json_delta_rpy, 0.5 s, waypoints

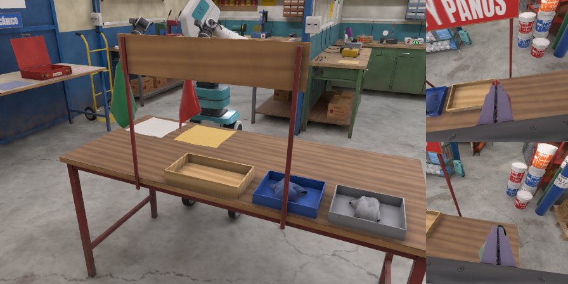R 600 -208 1239, 76 1 -65, 1 -100 0, 3. L 598 193 1239, 76 0 -65, 0 -100 0, 3. Base. Camera 1968 961 1523, -83 -40 -39, -43 90 0

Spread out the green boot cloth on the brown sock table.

{"right": {"grip": 0.04}, "left": {"position": {"x": 0.0, "y": -0.1, "z": 0.0}, "grip": 0.04}, "base": {"forward": -62.8, "left": 0.0, "turn_left": 0.0}}
